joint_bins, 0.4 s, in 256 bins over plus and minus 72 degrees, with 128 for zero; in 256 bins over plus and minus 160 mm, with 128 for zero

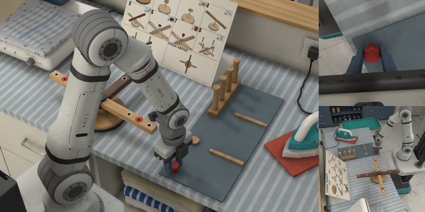R joints 20 15 142 0 23 -103, 362 -112 29, 1 -1 -100, 99 -12 1, 33. Torso joints 510. Camera -427 -718 1261, 55 45 -70, 62 -78 -2

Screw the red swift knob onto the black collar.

128 124 128 128 132 128 0 128
